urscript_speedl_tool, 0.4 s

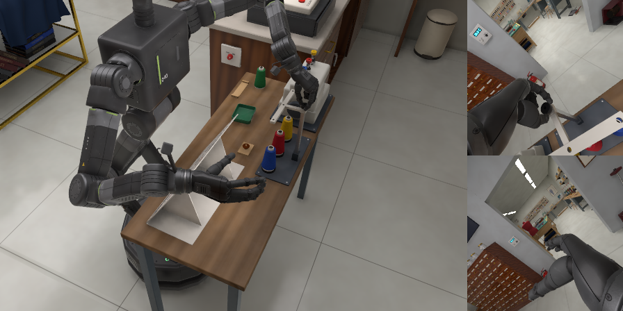R 52 754 696, 79 7 61, 61 -6 -79, 96, tips 15 -12 123, 21 106 124, 4 106 125, -13 107 122, -28 104 102. L 286 949 1203, 4 100 -1, -86 4 51, 6, tips 4 -32 124, 27 -60 125, 7 -45 69, -10 -42 62, -22 -41 56. Base. Camera 1240, 2 71 70, 100 -3 0

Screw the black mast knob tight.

speedl(in_tool([0.000, 0.000, 0.000, 0.00, 0.00, 0.00]), a=5) # right
rq_move(0) # right
set_thumb([0.000, 0.000, 0.000]) # right
set_index([0.000, 0.000, 0.000]) # right
set_middle([0.000, 0.000, 0.000]) # right
set_ring([0.000, 0.000, 0.000]) # right
set_little([0.000, 0.000, 0.000]) # right
speedl(in_tool([0.000, 0.000, 0.000, 0.00, 0.00, 0.00]), a=5) # left
rq_move(237) # left
set_thumb([-0.023, 0.029, 0.004]) # left
set_index([0.021, -0.027, 0.009]) # left
set_middle([0.000, 0.000, 0.000]) # left
set_ring([0.000, 0.000, 0.000]) # left
set_little([0.000, 0.000, 0.000]) # left
set_base([0.000, 0.000, 0.000])
